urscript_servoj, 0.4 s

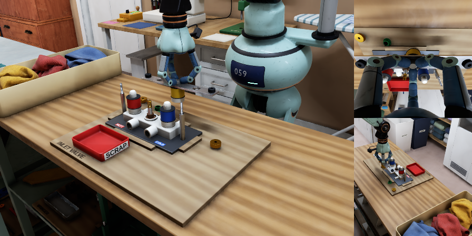R joints -6 28 99 -1 45 -56, 495 55 124, 1 0 -100, 46 89 0, 13, tips 0 -14 132, 12 7 132, -13 7 132. Torso joints 270. Base. Camera 1068 603 436, -64 -62 -46, -68 73 -4
servoj([-0.1075, 0.4928, 1.7229, -0.0206, 0.7776, -0.9730])
rq_move(232)
set_thumb([0.000, -0.014, 0.132])
set_index([0.012, 0.007, 0.132])
set_middle([-0.013, 0.007, 0.132])
set_torso([0.270])
set_base([0.000, 0.000, 0.0000])

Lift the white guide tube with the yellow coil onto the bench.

servoj([-0.1573, 0.4573, 1.9621, -0.0370, 0.5788, -0.9071])
rq_move(255)
set_thumb([0.000, 0.000, 0.122])
set_index([-0.006, -0.004, 0.116])
set_middle([0.006, -0.004, 0.115])
